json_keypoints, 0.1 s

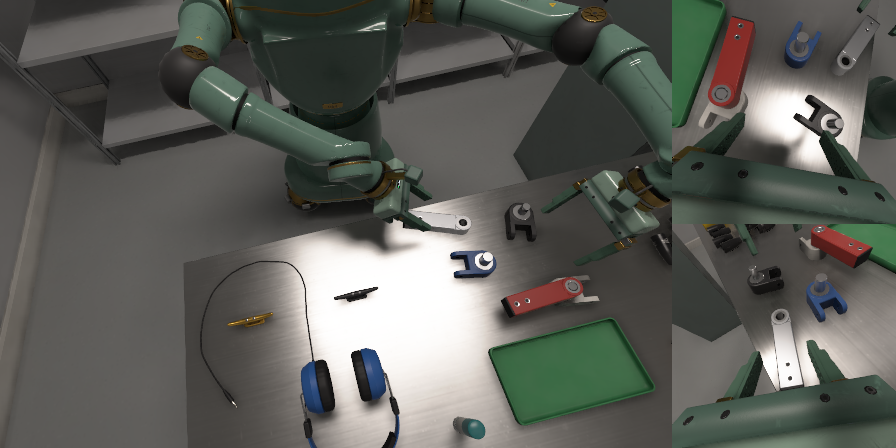R 606 174 57, 15 71 -69, 98 -22 -1, 62. L 687 424 68, 9 -47 -88, -98 -20 0, 104. Camera 941 16 684, -46 -4 -89, 6 100 -7
{"right": {"points": [588.6, 88.8, 139.9, 566.4, 182.5, 57.4, 646.4, 164.8, 56.6]}, "left": {"points": [675.7, 480.3, 173.3, 626.3, 411.7, 68.1, 747.4, 436.3, 67.8]}}

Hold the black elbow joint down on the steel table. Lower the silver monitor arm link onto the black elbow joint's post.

{"right": {"points": [589.2, 96.1, 133.1, 567.0, 189.8, 50.6, 646.9, 172.1, 49.7]}, "left": {"points": [653.9, 478.3, 173.7, 605.3, 408.6, 68.8, 726.4, 433.3, 69.1]}}
